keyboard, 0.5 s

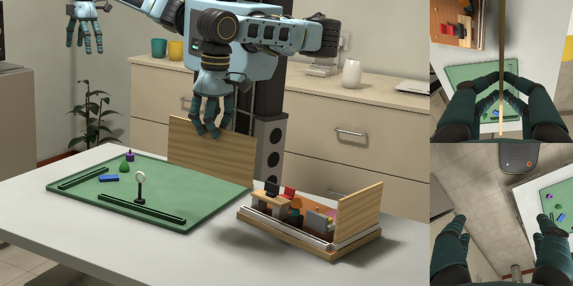R -374 283 1750, 0 100 0, 63 0 -78, 112, tips 19 -66 131, 19 66 131, -19 66 131, -19 -66 131. L 13 356 1193, -1 100 0, -60 -1 -80, 0, tips 19 8 129, 19 -8 130, -19 -8 131, -19 7 131. Base. Camera 577, 2 31 95, 100 -6 0

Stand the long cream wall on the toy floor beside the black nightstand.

L> d115 f36 s30 e6
